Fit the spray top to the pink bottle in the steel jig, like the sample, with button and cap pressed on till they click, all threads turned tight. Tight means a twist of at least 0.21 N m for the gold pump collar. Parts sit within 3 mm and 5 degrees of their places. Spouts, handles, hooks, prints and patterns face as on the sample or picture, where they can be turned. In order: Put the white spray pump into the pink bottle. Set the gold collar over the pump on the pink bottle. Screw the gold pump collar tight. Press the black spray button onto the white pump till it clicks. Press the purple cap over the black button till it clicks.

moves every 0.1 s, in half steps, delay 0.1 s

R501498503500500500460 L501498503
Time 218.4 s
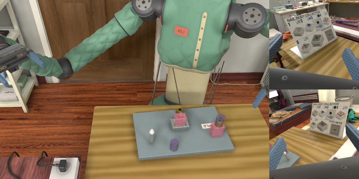C543 R417621397572507431430501428110e404707518 L598635370433507427431529566110e752638457

R510500504502502501460
R524506503504508500460
R546514505508514502460 L501496503
R570522505512520503471
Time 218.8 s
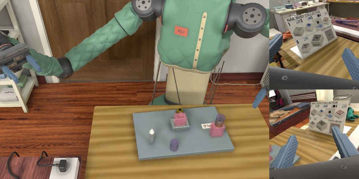C543 R420622397569509428428502431053e403708520 L598635370433507427431529566110e752638457

R586526508516526505500e491502541
R595530509517528506500e488496539
R595530509518528504500e487490529
R593532510518528504500e488486516
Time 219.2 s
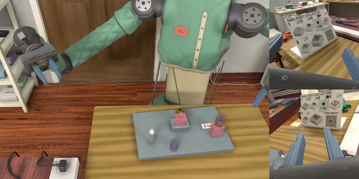C543 R438628398554520418416507446034e401708529 L598635370433507427431529566110e752638457

R595532509518530504500e491486499
R594532511517528506500e496488479
R596532512518528504500e504494458
R596532512518528504500e514498438
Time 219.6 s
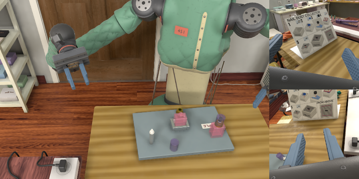C543 R458636400535533412406509466034e399705530 L598635370433507427431529566110e752638457

R593530512518528504500
R593530512517528506500
R595530513518530504500
R595530513518530504500
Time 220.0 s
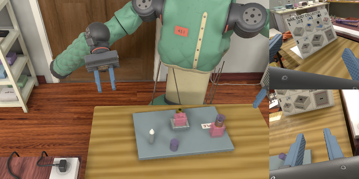C543 R478643402515545412401509487034e403704515 L598635370433507427431529566110e752638457

R594530515518528504500
R596530516520528505500e548468379
R594530515520528505500e529430387
R594528515517528506500e520398390
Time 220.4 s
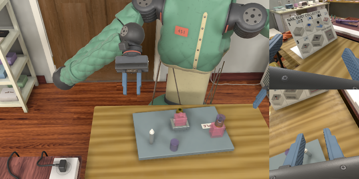C543 R498650404496557418401506510034e412701491 L598635370433507427431528566110e752638457

R582526515516526505500e520396402
R569522514515520502500e527414418
R552518511513514501500e520426440
R537512509509510501500e509426459
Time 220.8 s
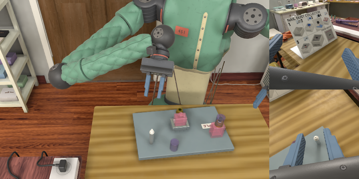C543 R515655406480565426404501527034e417680470 L598635370433507427431529566110e752638457

R519504507504506500500e502444478
R507500504e500476493
R501498503
hold
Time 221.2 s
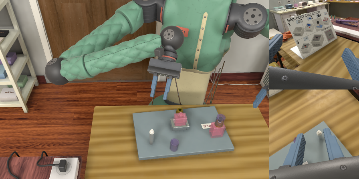C543 R519657407477567429405500531034e418669464 L598635370433507427431529566110e752638456

hold
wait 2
R499494506
hold
R498496503
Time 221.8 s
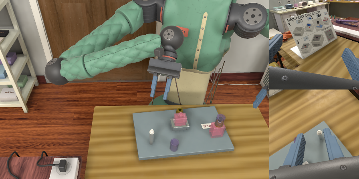C543 R519657407477567429405500531034e418669464 L598635370433507427431529566110e752638457

hold
hold
R495514497500492500500e478488521
R489534491500482500500e449472549
R481560486500468500500e423464584
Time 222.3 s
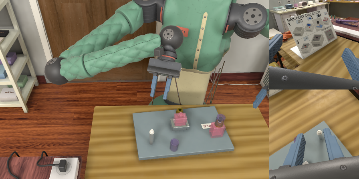C543 R519658406478567429404500529034e416668466 L598635370432507427431528566110e752638457

R476578481500458500500e420492604
R479580478501458498500e438522598
R484574476501464498500e459538578
R492552479500476500500e478528547
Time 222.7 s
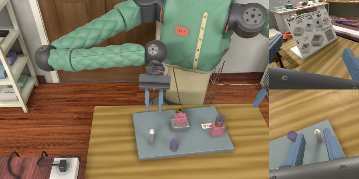C543 R514672402497567426400500504034e402665484 L598635370432507427431529566110e752638457

R496532484500484500500
R501514491
hold
hold
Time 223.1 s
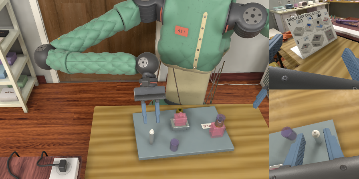C543 R514681398507567426400500491034e399669491 L598635370433507427431529566110e752638457

hold
R498510492
R501522479498500499500
R501526475
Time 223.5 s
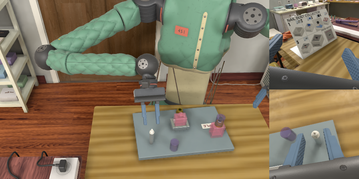C543 R514682397507567426400500491034e399670491 L598635370432507427431529566110e752638457

R500520481
R501508491
hold
hold
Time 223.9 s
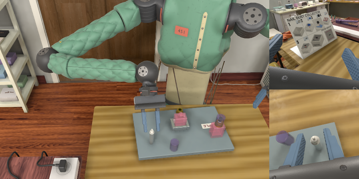C543 R514686393507567426400500491034e400673490 L598635370433507427431529566110e752638457

R499498502500500500475
hold
hold
hold
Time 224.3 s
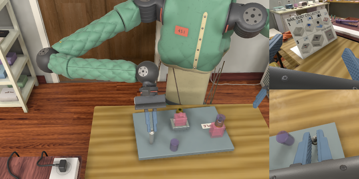C543 R514686393507567426400500491011e400673490 L598635370433507427431529566110e752638457

R498496503500500500497
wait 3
R499482502
R499462502
R501440503e502470482
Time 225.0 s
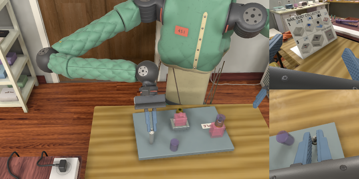C543 R514685393507567426400500491010e400672490 L598635370433507427431529566110e752638457

R501428503e501460479
R501428503e500460481
R502438504
R518452516500498500500
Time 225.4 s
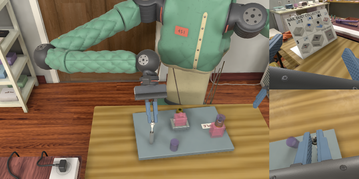C543 R514672393507567426400500491010e400665486 L598635370433507427431529566110e752638457

R538464530500494500500
R559476545500492500500
R578484557500492500500e531496449
R581492559500492500500e539498444
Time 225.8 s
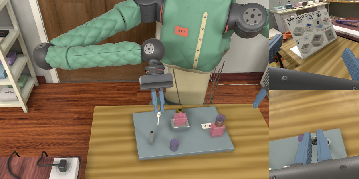C543 R522664399509567426401500487010e403661480 L598635370433507427431529566110e752638457

R580496561500492500500e542502443
R570502554500494500500e541510448
R557506544500494500500e539512456
R536510529e526512473
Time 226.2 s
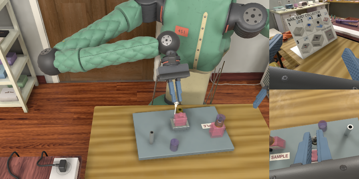C543 R538664410513567427402500482010e412661469 L598635370433507427431528566110e752638457

R522512518
R510506511500498500500
hold
hold
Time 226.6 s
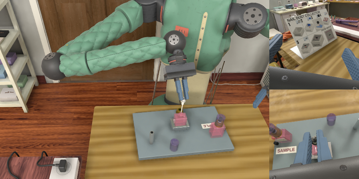C543 R544666414514567427402500480010e416662464 L598635370432507427431529566110e752638456

hold
R499512502
R499528502501500498500
R499542502
